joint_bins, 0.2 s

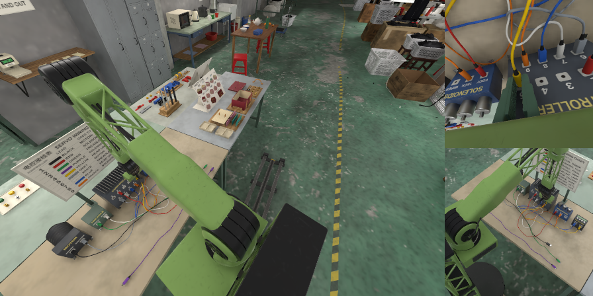R joints -2 63 121 -8 -23 -2, 787 34 102, 32 6 -95, -20 98 0, 12. Torso joints 924. Base. Camera -13 133 1062, 40 -52 -75, -79 -61 0

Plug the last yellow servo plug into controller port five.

128 128 126 128 130 129 0 128 128 128 128
